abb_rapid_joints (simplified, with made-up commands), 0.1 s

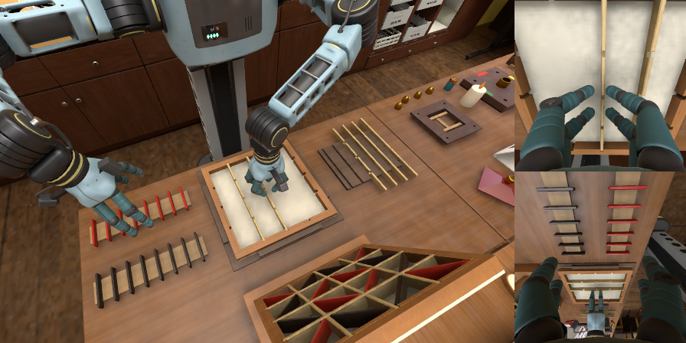R joints 123 78 -124 101 -68 81 20, 445 -354 172, 0 30 -95, -100 1 0, 112, tips 19 -66 131, 19 66 131, -19 66 131, -19 -66 131. L joints 92 0 -111 73 -82 71 -19, 467 -57 49, 1 0 -100, -1 -100 0, 15, tips 19 15 131, 19 -16 131, -19 -16 131, -19 16 131. Torso joints 679. Base. Camera 767 -214 622, -51 22 -83, 42 91 -1
T_ROB_R: MoveAbsJ [122.6,77.8,-123.9,100.7,-67.7,80.7,19.7], v10, fine, tool0;
T_ROB_R: g_MoveTo 111.7;
T_ROB_R: Set_thumb [18.6,-65.9,131.2];
T_ROB_R: Set_index [18.6,65.7,131.2];
T_ROB_R: Set_middle [-18.6,65.7,131.2];
T_ROB_R: Set_ring [-18.6,-65.7,131.2];
T_ROB_L: MoveAbsJ [91.8,-0.2,-110.6,72.9,-82.5,70.9,-19.0], v10, fine, tool0;
T_ROB_L: g_MoveTo 14.6;
T_ROB_L: Set_thumb [18.6,15.2,130.6];
T_ROB_L: Set_index [18.6,-15.6,130.8];
T_ROB_L: Set_middle [-18.6,-15.7,131.4];
T_ROB_L: Set_ring [-18.6,15.5,131.1];
Set_torso [679.3];
Set_base [0.0,0.0,0.0];

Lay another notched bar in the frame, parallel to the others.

T_ROB_R: MoveAbsJ [122.4,77.8,-124.0,100.8,-67.8,80.4,19.7], v10, fine, tool0;
T_ROB_L: MoveAbsJ [95.4,8.1,-111.6,81.8,-81.7,70.3,-19.2], v400, fine, tool0;
T_ROB_L: g_MoveTo 15.3;
T_ROB_L: Set_thumb [18.6,15.3,130.5];
T_ROB_L: Set_index [18.6,-15.7,130.7];
T_ROB_L: Set_middle [-18.6,-16.5,131.5];
T_ROB_L: Set_ring [-18.6,16.6,131.1];
Set_torso [681.0];
